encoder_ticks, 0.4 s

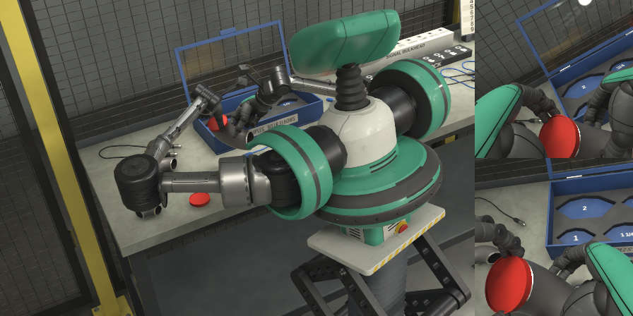R joints 61 35 -53 121 41 -85 113, 503 0 134, 11 68 -72, 84 -45 -30, 53, tips 14 15 124, 22 83 125, 5 83 125, -10 43 56, -22 42 51. L joints 98 52 -84 120 59 -56 63, 518 40 179, 13 -29 -95, -93 29 -22, 52, tips 15 -14 124, 23 -81 125, 6 -81 125, -10 -43 56, -22 -42 51. Torso joints 236. Base. Camera -673 829 977, 68 -48 -55, -63 -77 -11
2739,2448,1446,3422,2513,1081,3338,53,14,15,124,22,83,125,5,83,125,-10,43,56,-22,42,51,3160,2638,1094,3414,2715,1413,2770,52,15,-14,124,23,-81,125,6,-81,125,-10,-43,56,-22,-42,51,236,0,0,2048

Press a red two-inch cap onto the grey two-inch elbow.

2741,2448,1449,3425,2515,1081,3339,0,18,54,112,21,62,122,6,62,119,-10,43,56,-22,42,51,3129,2621,1078,3409,2665,1427,2795,37,17,-47,115,21,-63,122,6,-64,120,-11,-42,56,-22,-42,51,236,0,0,2048
